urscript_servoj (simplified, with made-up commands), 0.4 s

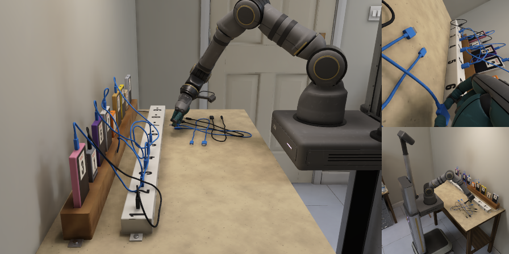R joints 22 50 -22 94 -103 -69 15, 486 -167 846, 36 2 -93, 33 93 14, 6, tips 15 26 90, 15 50 91, 6 38 53. Torso joints 564. Base. Camera 472 986 1243, -3 -94 -33, -100 3 1
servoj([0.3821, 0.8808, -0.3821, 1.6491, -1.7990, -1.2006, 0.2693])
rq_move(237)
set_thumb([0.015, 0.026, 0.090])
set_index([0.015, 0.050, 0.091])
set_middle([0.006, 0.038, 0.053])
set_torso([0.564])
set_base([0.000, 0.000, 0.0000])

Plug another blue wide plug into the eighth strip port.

servoj([0.5506, 0.8747, -0.3076, 1.7434, -1.5199, -1.2890, 0.4567])
rq_move(255)
set_thumb([0.015, 0.030, 0.089])
set_index([0.016, 0.046, 0.089])
set_middle([0.006, 0.037, 0.053])
set_base([0.000, 0.000, 0.0001])
